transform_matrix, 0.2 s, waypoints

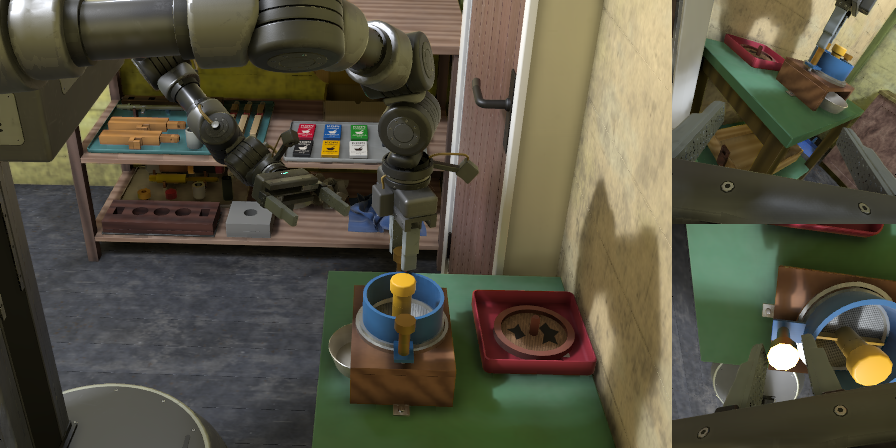R 582 -85 134, 0 0 -100, 34 -94 0, 35. L 444 145 61, 67 -74 -9, -71 -67 22, 110. Camera 525 -1077 793, -3 85 -52, 100 4 0
right matrix: 0.939 0.343 0.000 0.582 0.343 -0.939 -0.001 -0.085 0.000 0.001 -1.000 0.134; gripper: 0.035
left matrix: 0.224 -0.712 0.665 0.444 0.080 -0.667 -0.741 0.145 0.971 0.219 -0.092 0.061; gripper: 0.110

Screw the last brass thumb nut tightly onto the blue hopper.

right matrix: 0.629 0.778 0.001 0.582 0.778 -0.629 -0.001 -0.085 0.000 0.001 -1.000 0.134
left matrix: 0.223 -0.712 0.666 0.444 0.080 -0.667 -0.741 0.145 0.971 0.219 -0.092 0.061
